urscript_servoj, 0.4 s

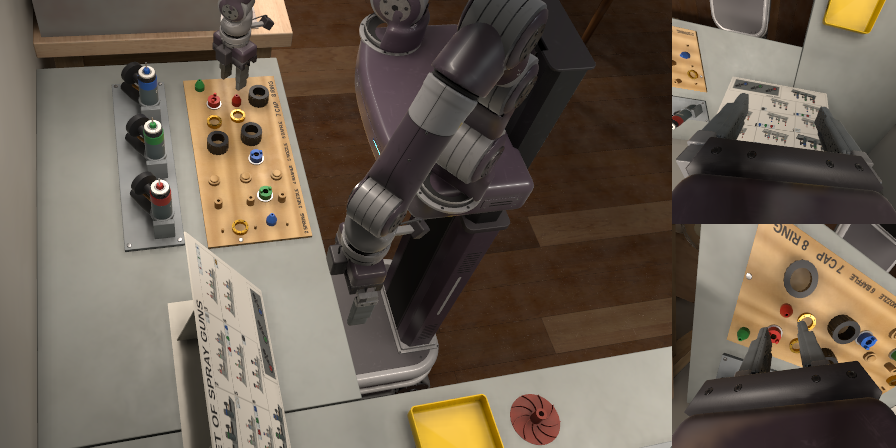R joints 32 50 26 101 0 3 -69, 346 -364 88, 0 0 -100, -60 80 0, 38. L joints 38 1 17 123 0 39 -38, 283 364 358, 0 0 -100, 0 100 0, 94. Torso joints 877. Base. Camera 563 840 1315, -25 -51 -82, -96 22 15
servoj([0.5508, 0.8744, 0.4497, 1.7573, 0.0028, 0.0610, -1.1982]) # right
rq_move(152) # right
servoj([0.6665, 0.0176, 0.3025, 2.1457, -0.0058, 0.6728, -0.6622]) # left
rq_move(0) # left
set_torso([0.877])
set_base([0.000, 0.000, 0.0000])

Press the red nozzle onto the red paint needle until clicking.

servoj([0.5714, 0.9338, 0.5237, 1.6761, -0.1443, 0.0073, -1.2065]) # right
servoj([0.6663, 0.0174, 0.3028, 2.1461, -0.0065, 0.6719, -0.6615]) # left
set_base([0.000, 0.000, -0.0001])
